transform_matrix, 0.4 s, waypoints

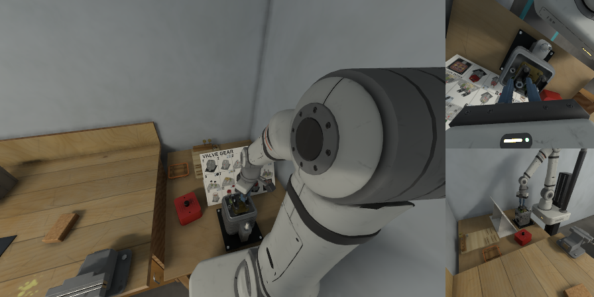R 336 -39 224, 0 0 -100, -62 79 0, 26. Base. Camera 7 132 785, 75 -16 -64, -21 -98 0
matrix: -0.787 -0.618 0.003 0.336 -0.618 0.787 0.005 -0.039 -0.005 0.002 -1.000 0.224; gripper: 0.026
base: 0.000 0.000 0.000

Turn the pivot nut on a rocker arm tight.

matrix: -0.016 -1.000 -0.001 0.335 -1.000 0.016 0.005 -0.040 -0.005 0.001 -1.000 0.224
